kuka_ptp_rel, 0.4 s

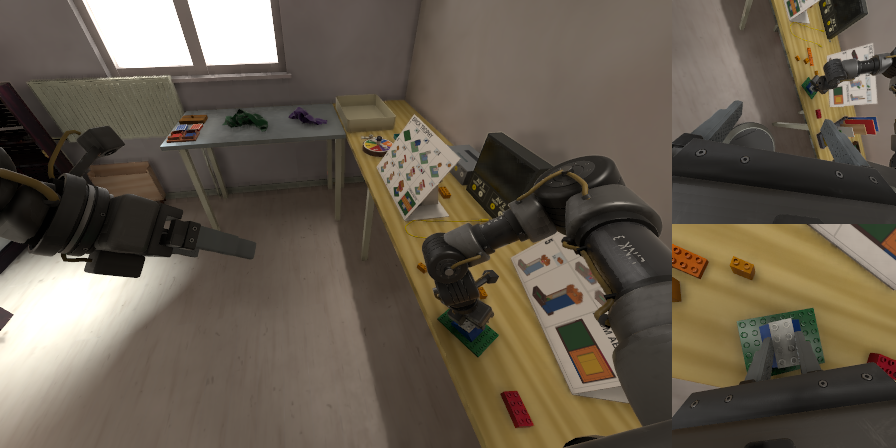R joints 88 34 -134 111 -78 -24 53, 407 -427 46, 0 -50 -86, -88 -42 24, 30. L joints 163 29 -147 144 -5 3 -9, 382 99 449, 30 -60 -74, -51 -76 41, 110. Torso joints 776. Base. Camera 132 -14 698, 73 -13 -67, -18 -98 0

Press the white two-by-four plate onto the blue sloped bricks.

R: PTP_REL {A1 -0.11, A2 4.92, A3 -0.12, A4 5.99, A5 3.38, A6 -10.52, A7 3.60}
R: GRIP(0.0)
